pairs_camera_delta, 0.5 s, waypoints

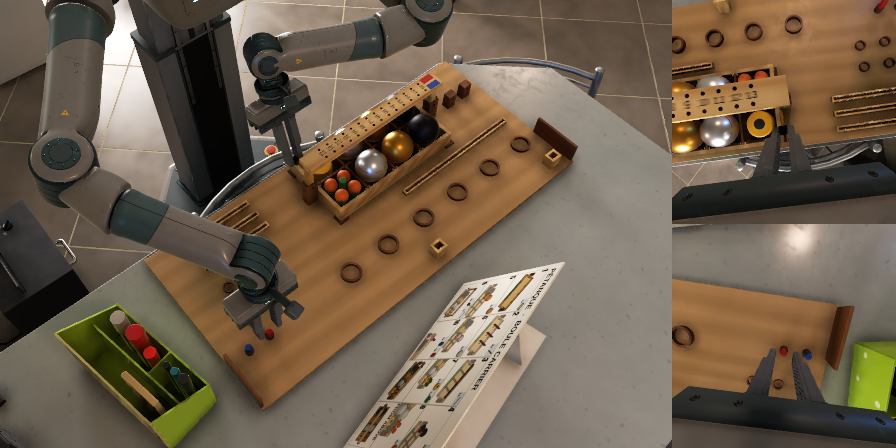R -131 196 1312, 0 52 85, -76 55 -34, 30. L -92 -145 1484, 17 67 72, -77 55 -33, 14. Base. Camera 2181, 0 -53 -85

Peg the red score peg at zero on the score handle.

R: position x=+1 y=-1 z=+0 | L: position x=-8 y=+17 z=+16 rotation rx=-0.5 ry=-0.1 rz=+0.3 grip=-14 | base forward=+0 left=+0 turn_left=+0.0
